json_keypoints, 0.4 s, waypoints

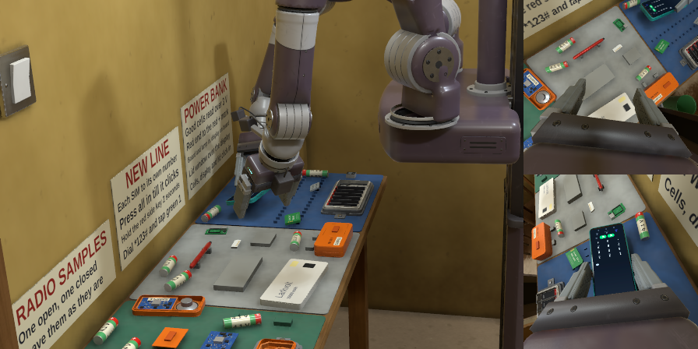R 453 -113 59, 0 70 -71, 96 -20 -20, 72. L 350 237 148, 35 -42 -84, -75 -66 2, 86. Base. Camera -24 1703 729, 23 -92 -33, -97 -23 -6
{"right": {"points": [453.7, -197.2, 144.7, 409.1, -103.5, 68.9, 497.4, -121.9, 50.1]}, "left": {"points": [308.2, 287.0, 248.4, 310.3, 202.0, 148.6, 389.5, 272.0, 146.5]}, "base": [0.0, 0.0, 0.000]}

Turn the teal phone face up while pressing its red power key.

{"right": {"points": [461.8, -201.9, 118.4, 421.0, -116.1, 33.7, 505.8, -119.4, 32.0]}, "left": {"points": [308.0, 291.1, 248.5, 309.1, 207.7, 147.3, 390.8, 275.0, 148.1]}, "base": [-0.1, 0.0, 0.000]}
